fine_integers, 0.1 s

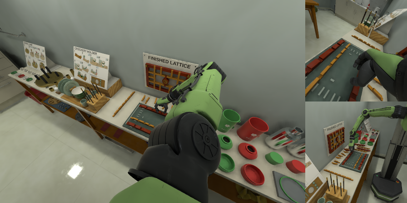R 244 -573 104, -7 16 -98, 100 4 -6, 35, tips 15 22 124, 24 72 125, 6 72 125, -10 40 66. Base. Head -65 48. Camera 81 -72 797, 28 -61 -74, -91 -42 0
24400,-57324,10444,-20622,-21459,-1015,3468,1500,2215,12398,2411,7169,12509,575,7197,12528,-993,4009,6620,0,0,0,-11344,8372

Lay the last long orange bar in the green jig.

24493,-57328,10400,-20597,-21450,-1000,3431,1509,2205,12400,2414,7174,12506,573,7202,12524,-992,3945,6560,5526,0,-6,-11315,8380
